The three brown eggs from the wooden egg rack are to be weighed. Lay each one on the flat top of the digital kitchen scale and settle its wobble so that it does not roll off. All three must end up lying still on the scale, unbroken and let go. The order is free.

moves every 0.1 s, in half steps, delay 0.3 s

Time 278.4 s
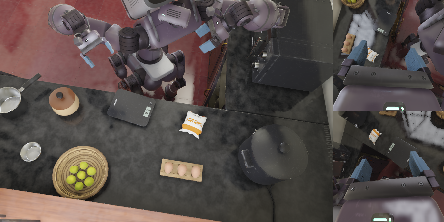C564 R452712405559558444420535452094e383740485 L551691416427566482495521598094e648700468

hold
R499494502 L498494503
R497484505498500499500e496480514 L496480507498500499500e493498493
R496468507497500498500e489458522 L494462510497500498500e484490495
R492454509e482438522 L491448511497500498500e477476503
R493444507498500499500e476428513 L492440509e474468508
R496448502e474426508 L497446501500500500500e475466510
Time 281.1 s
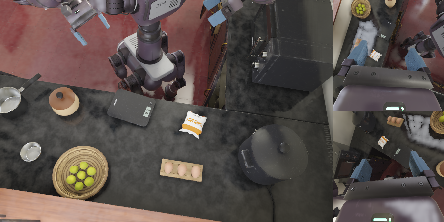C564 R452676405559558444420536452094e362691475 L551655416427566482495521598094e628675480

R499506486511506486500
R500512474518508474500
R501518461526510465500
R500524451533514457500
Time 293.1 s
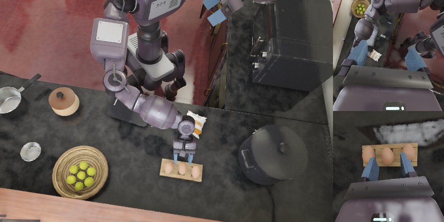C564 R541770311498575433400500502055e466720381 L551655416427566482495521598094e628675480

hold
hold
R499510497
R500520493
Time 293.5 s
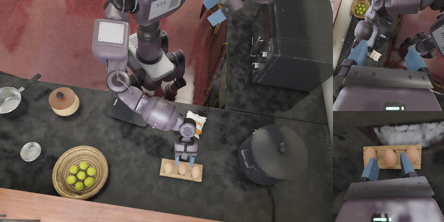C564 R542772310499574433400500501055e468721382 L551655416427566482495521598094e628675480

R500534488
R501540484499500497500
R501542484
R499534486
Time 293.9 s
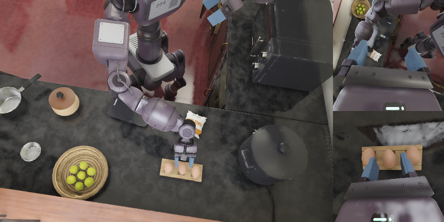C564 R542774309499574433400500501055e468722382 L551655416427566482495521598094e628675480

R501526491
R500520493500500500485
R499512494
R499506497
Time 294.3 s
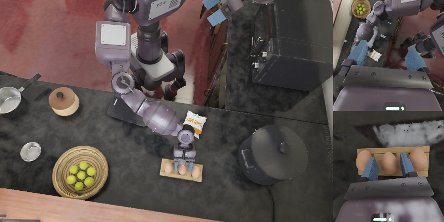C564 R542782305500574433400501501055e472726383 L551655416427566482495521598094e627675480

hold
hold
hold
hold
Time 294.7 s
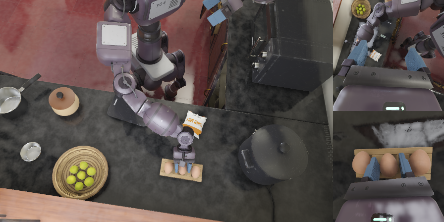C564 R542784305500574433400501501041e473728384 L551655416427566482495521598094e627675480

hold
R500486500
R499472502
R488452512e470468488
R474442527500502500500
R453442546500506500500
R436452566502510501500
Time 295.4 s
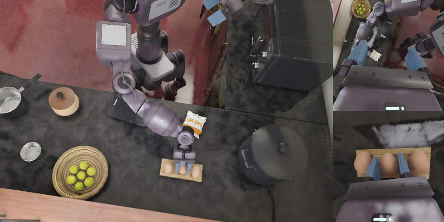C564 R542782305500574433400501501041e472726383 L551655416427566482495521598094e628675480

R421466578503516499500
R417474583503520499500
R414484586503524499500
R414488586503526499500e421478510
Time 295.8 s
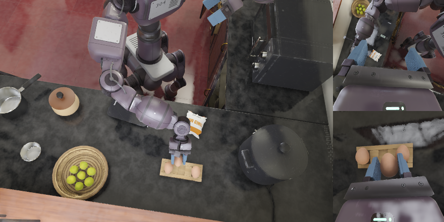C564 R534771313497574433400501505041e458719381 L551655416427566482495521598094e628675480

R414494586504526500500e426476513
R413496588504526500500
R413496588503526499500
R412498589503526499500
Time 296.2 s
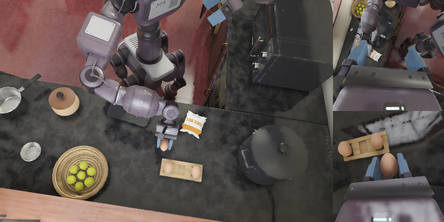C564 R517767330488575435402501520041e440715383 L551655416427566482495521598094e628675480

R413502588504526500500
R413506588504526500500
R413508588503526499500e441474527
R415510589503526499500e446470528
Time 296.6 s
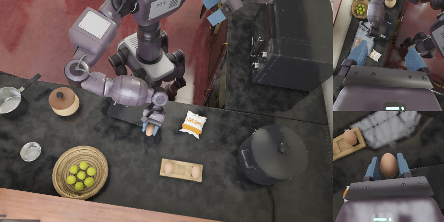C564 R500766348478577440407501536041e426711387 L551655416427566482495521598094e628675480

R415512589503526499500
R416518587504524500500
R418524584503518499500
R424530578503512499500
